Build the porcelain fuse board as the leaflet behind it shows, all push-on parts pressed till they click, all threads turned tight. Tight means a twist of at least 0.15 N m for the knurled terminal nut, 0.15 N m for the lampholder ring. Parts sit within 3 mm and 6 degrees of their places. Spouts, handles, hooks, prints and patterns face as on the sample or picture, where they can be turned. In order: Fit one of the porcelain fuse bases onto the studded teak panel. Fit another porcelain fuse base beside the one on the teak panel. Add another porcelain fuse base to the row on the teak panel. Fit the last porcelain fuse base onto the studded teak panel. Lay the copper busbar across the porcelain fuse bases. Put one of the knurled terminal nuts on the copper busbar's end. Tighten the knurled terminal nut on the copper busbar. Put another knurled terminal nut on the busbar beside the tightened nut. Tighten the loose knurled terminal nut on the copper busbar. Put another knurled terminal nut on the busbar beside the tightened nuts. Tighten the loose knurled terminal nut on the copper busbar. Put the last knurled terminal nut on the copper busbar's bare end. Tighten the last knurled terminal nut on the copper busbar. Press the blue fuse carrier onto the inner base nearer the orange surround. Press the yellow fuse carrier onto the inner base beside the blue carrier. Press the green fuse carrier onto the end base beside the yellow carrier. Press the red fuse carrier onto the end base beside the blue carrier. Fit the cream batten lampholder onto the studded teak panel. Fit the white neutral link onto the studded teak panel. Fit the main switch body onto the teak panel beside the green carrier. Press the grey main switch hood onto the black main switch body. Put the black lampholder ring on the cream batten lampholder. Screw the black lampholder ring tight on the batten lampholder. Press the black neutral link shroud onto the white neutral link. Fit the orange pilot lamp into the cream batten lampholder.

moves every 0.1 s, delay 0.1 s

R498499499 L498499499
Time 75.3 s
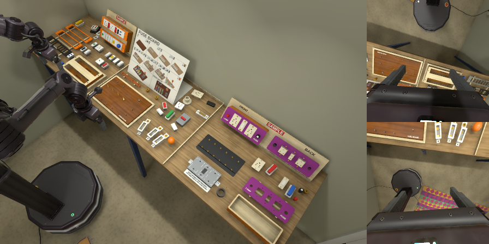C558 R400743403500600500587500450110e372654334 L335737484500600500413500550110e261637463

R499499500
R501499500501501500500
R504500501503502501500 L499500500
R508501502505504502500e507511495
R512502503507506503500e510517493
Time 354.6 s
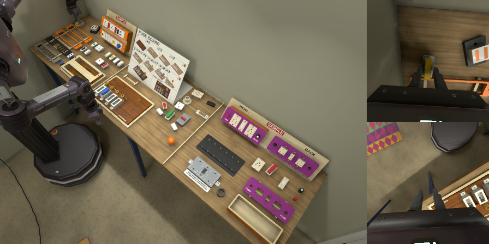C558 R387787433500600500470500595024e346691377 L301808672500600500573500432027e265708614

L500504499
L499504498
hold
hold
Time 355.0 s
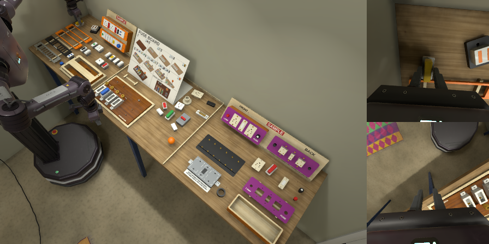C558 R387787433500600500470500595024e346691377 L301810672500600500573500432027e266709614

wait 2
L499499499501500500472
hold
L500498499500500500500
hold
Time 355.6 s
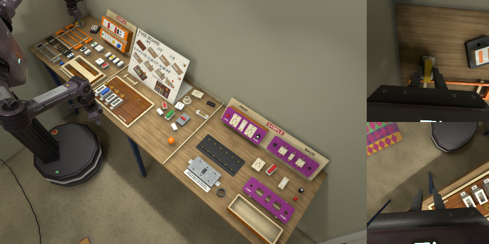C558 R387787433500600500470500595024e346691377 L301810672500600500573500432027e265708614

L499499498
L499499498
hold
hold
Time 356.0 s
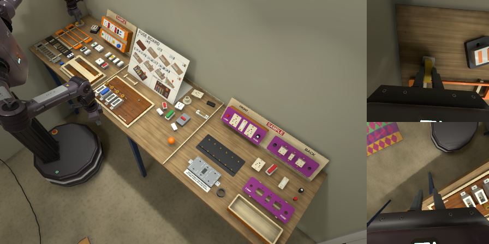C558 R387787433500600500470500595024e346691377 L301810672500600500573500432017e265708614

L499488498
L499476498
L499469498
L501467496500501500500
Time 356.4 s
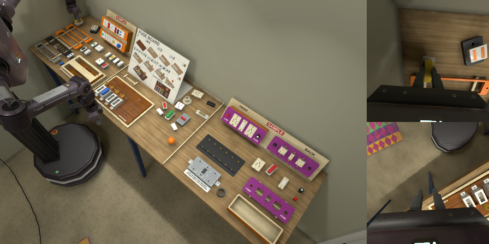C558 R388787433500600500470500595024e346691377 L301802672500600500573500432017e262705614

L511465488500506500500
L522466478500510500500
L526478475500512500500
L523491478500511500500
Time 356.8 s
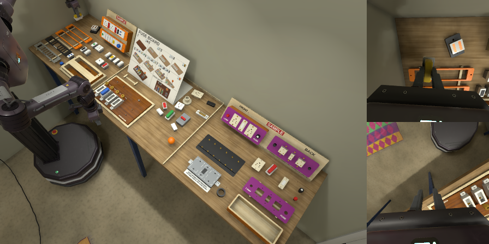C558 R387787433500600500470500595024e346691377 L309789665500600500564500423017e258702614

L514498486500507500500
hold
hold
hold
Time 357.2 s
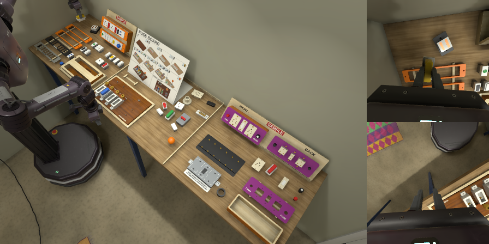C558 R388787433499600500470500595024e346691377 L313789662500600500559500419017e259702614

hold
hold
B502497502
B506487507
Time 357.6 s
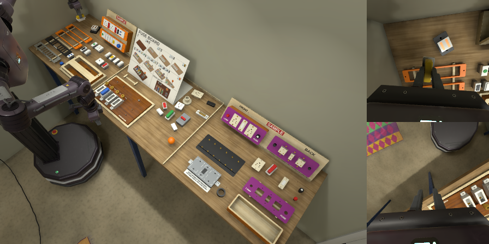C558 R388787433500600500469500595024e347691377 L313789662500600500559500419017e259702614

B512474513
B518462519
B523454524
B526448527
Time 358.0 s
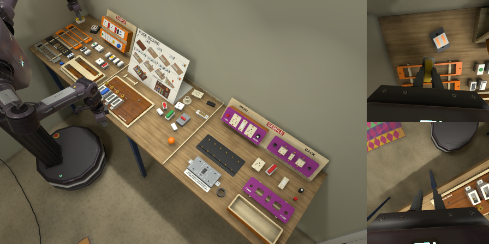C558 R402787428500600500464500593024e364691370 L314789652500600500563500423017e263702602

B527447528
B525450526
B522457523
B517467518
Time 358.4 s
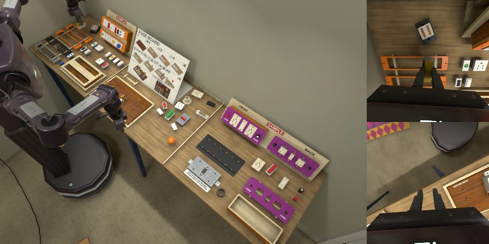C558 R424787421499600500457499590024e390691361 L319789638500600501569501428017e271702584

B510479512
B504491505
B502492504
B505482509
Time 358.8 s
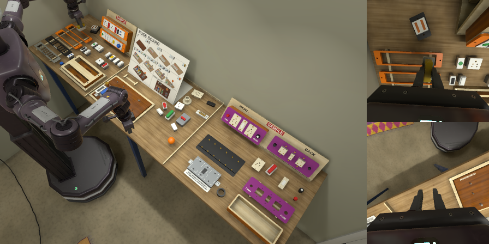C558 R429787420500600500455500589024e397691359 L319789635500600500571500430017e273702579

B510467517
B515455522
B517446524
B518443526
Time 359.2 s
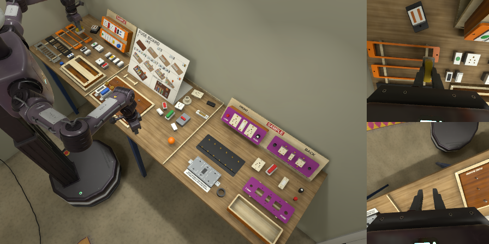C558 R444787415499600500449500586024e416691352 L321789622500600500575500434017e279702564

B518444527
B516450525
B513459521
B509470515
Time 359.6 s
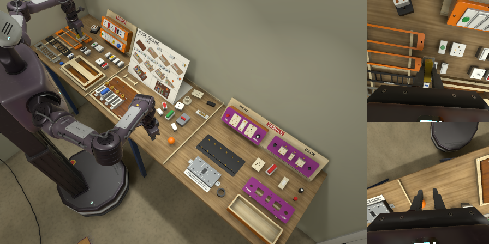C558 R462787409499600500444499583024e435691346 L325789608500600501580501440017e285702549

B505483508
B502492504
B502490506
B503477512
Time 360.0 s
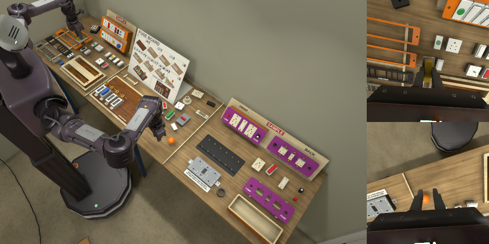C558 R467786409500600500441500581024e446691343 L325789603500600500581500442017e289702541

B505462519
B507451524
B509444526
B509442527
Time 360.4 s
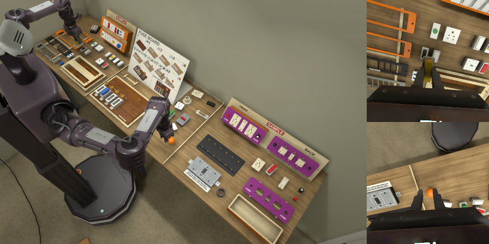C558 R482787403499600500436500577024e464691336 L327789587500600501585500447017e294702523

B509444527
B508451525
B506460521
B504472515
